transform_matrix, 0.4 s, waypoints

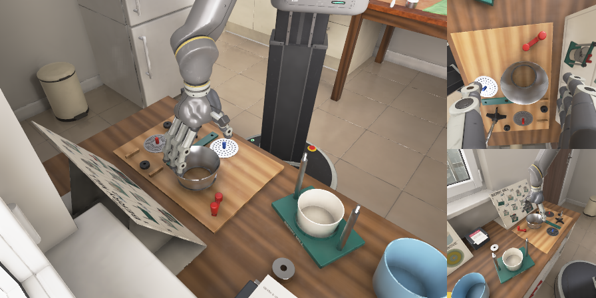R 587 -221 888, 0 0 -100, 79 -62 0, 152, tips 0 -93 176, 30 91 178, 0 90 178, -30 91 178. Base. Camera 1193 -23 1461, -72 -16 -68, -22 98 -1
matrix: 0.616 0.788 -0.003 0.587 0.788 -0.616 -0.001 -0.221 -0.002 -0.002 -1.000 0.888; gripper: 0.152; thumb: 0.000 -0.093 0.176; index: 0.030 0.091 0.178; middle: 0.000 0.090 0.178; ring: -0.030 0.091 0.178
base: 0.000 0.000 0.000

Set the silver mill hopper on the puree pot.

matrix: 0.647 0.762 0.000 0.582 0.762 -0.647 -0.004 -0.242 -0.003 0.003 -1.000 0.856; ring: -0.030 0.090 0.178
base: 0.000 0.000 -0.001
